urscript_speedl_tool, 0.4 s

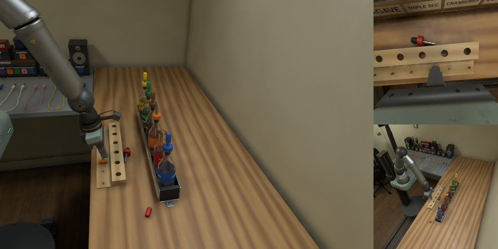R -241 608 727, 21 97 6, 27 0 -96, 0. Base. Camera 655, 5 53 85, 100 -9 0

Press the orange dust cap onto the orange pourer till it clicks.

speedl(in_tool([-0.005, -0.002, 0.038, 0.00, 0.00, 0.00]), a=5)
rq_move(255)
set_base([0.000, 0.000, 0.000])
